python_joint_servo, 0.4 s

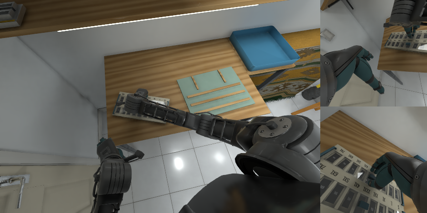R joints 17 13 -30 94 -19 -97 79, 535 -216 39, 0 -3 -100, 58 -82 3, 30, tips 15 25 124, 24 70 126, 7 70 125, -10 42 58. L joints 15 20 -51 136 -6 -107 52, 368 48 179, 0 0 -100, -100 0 0, 96, tips 15 12 123, 21 -106 124, 4 -106 125, -13 -107 122. Torso joints 555. Base. Head -45 66. Camera 202 -42 756, 29 -29 -91, -71 -71 0
right.servo_j([0.290, 0.225, -0.531, 1.636, -0.339, -1.696, 1.381])
right.gripper.move(0.030)
right.move_thumb(0.015, 0.025, 0.124)
right.move_index(0.024, 0.070, 0.126)
right.move_middle(0.007, 0.070, 0.125)
right.move_ring(-0.010, 0.042, 0.058)
left.servo_j([0.257, 0.349, -0.891, 2.371, -0.101, -1.863, 0.907])
left.gripper.move(0.096)
left.move_thumb(0.015, 0.012, 0.123)
left.move_index(0.021, -0.106, 0.124)
left.move_middle(0.004, -0.106, 0.125)
left.move_ring(-0.013, -0.107, 0.122)
torso.move(0.555)
base.move(0.000, 0.000, 0.000)
head.move(-0.785, 1.152)

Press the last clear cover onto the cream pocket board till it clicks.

right.servo_j([0.310, 0.227, -0.514, 1.714, -0.333, -1.779, 1.330])
right.gripper.move(0.096)
right.move_thumb(0.015, -0.012, 0.123)
right.move_index(0.023, 0.106, 0.125)
right.move_middle(0.007, 0.107, 0.125)
right.move_ring(-0.010, 0.040, 0.066)
head.move(-0.783, 1.152)
